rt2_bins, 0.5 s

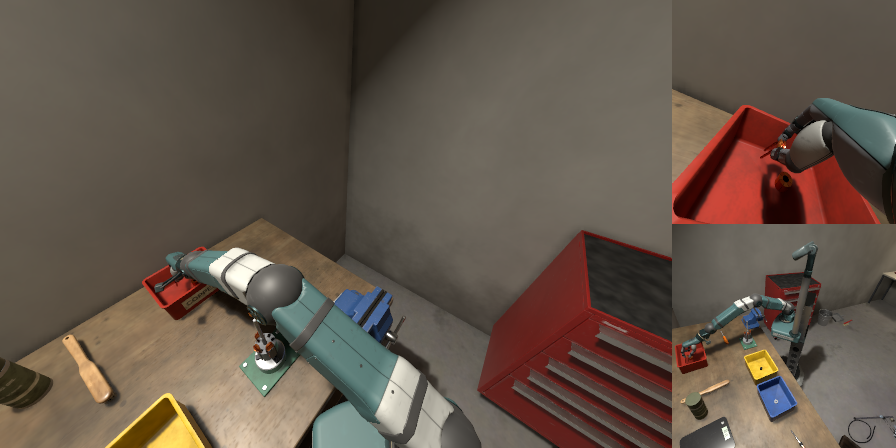R 551 655 977, 6 41 -91, 78 55 30, 4, tips 15 36 123, 15 63 125, 7 45 63. Base. Camera 25 165 1597, 77 -8 -64, -10 -99 0

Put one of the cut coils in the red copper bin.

0 128 128 118 128 128 128 198 126 98 137 123 160 140 128 127 132 128 128 128
